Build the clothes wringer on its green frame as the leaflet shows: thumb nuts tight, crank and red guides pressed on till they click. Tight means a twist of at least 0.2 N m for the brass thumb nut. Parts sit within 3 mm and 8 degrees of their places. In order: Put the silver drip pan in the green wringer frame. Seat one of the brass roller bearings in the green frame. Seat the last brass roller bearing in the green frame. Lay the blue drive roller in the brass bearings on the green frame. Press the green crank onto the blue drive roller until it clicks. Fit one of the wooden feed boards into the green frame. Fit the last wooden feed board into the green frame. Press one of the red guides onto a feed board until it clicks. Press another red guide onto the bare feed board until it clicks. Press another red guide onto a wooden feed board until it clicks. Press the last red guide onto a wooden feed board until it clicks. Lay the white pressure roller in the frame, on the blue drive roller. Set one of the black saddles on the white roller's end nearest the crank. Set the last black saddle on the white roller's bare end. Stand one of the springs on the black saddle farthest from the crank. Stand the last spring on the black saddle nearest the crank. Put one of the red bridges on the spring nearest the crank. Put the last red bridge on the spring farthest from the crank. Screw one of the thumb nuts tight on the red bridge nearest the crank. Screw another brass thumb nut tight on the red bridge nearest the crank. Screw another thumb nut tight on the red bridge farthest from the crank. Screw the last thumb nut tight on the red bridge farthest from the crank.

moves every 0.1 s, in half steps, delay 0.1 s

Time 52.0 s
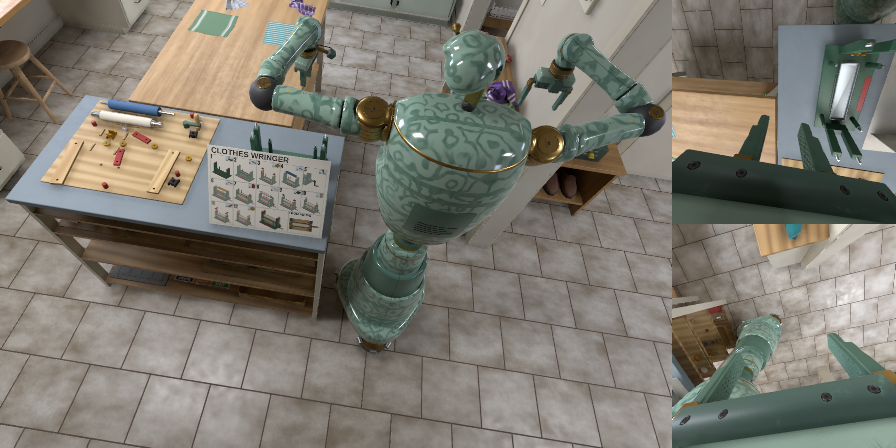C557 R694703521499600501599501487110e737665463 L491722558497598519462517409039e466680481

L467478561526560522500
L465482560526558525500
L467484561526558528500
L467492561526558531500
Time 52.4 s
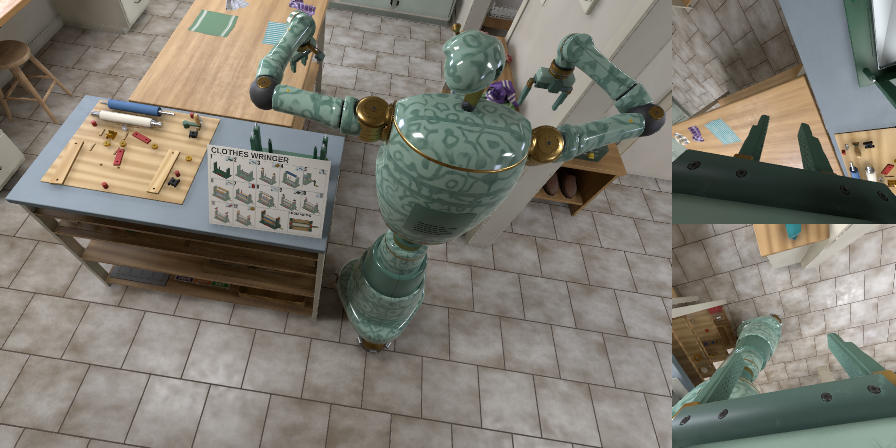C557 R694703520499600501599501487110e737665463 L483717573494591540421520443039e467680482

L467504558526556534500
L473518547523548531500
L483526532520540528500
L491526517515528522500
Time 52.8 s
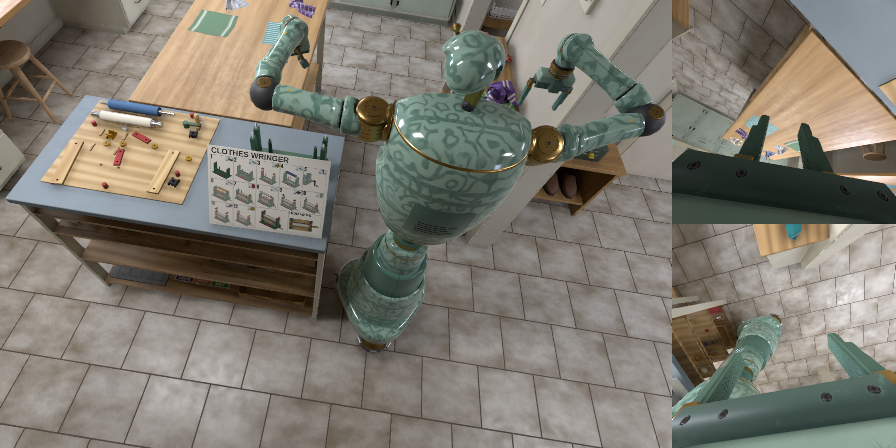C557 R694703521499600501599501487110e737665463 L478720583493583555404509474039e467680482

L498520507509520516500
L500512503505512509500
hold
hold
